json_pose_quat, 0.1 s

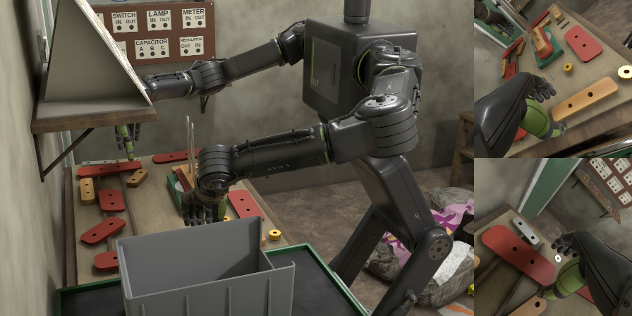R 601 -202 74, 0 0 -100, 12 -99 0, 78, tips 14 0 124, 21 94 126, 4 93 125, -13 94 121, -28 93 108. L 479 273 60, 0 0 -100, -3 100 0, 54, tips 15 -12 124, 21 -81 125, 4 -82 125, -12 -81 121, -27 -84 109. Base. Camera 701 1181 630, -27 -88 -40, -95 30 -1
{"right": {"position": [0.601, -0.202, 0.074], "rotation": [0.000, 0.998, 0.062, -0.001], "gripper": 0.078, "thumb": [0.014, 0.000, 0.124], "index": [0.021, 0.094, 0.126], "middle": [0.004, 0.093, 0.125], "ring": [-0.013, 0.094, 0.121], "little": [-0.028, 0.093, 0.108]}, "left": {"position": [0.479, 0.273, 0.060], "rotation": [0.002, 0.015, -1.000, 0.001], "gripper": 0.054, "thumb": [0.015, -0.012, 0.124], "index": [0.021, -0.081, 0.125], "middle": [0.004, -0.082, 0.125], "ring": [-0.012, -0.081, 0.121], "little": [-0.027, -0.084, 0.109]}, "base": [0.000, 0.000, 0.000]}

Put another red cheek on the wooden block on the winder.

{"right": {"position": [0.605, -0.202, 0.064], "rotation": [0.005, 1.000, 0.022, -0.001], "thumb": [0.015, 0.000, 0.124], "index": [0.021, 0.093, 0.126], "middle": [0.004, 0.094, 0.125]}, "left": {"position": [0.478, 0.275, 0.053], "rotation": [0.003, 0.006, -1.000, 0.002], "thumb": [0.016, -0.012, 0.124]}}
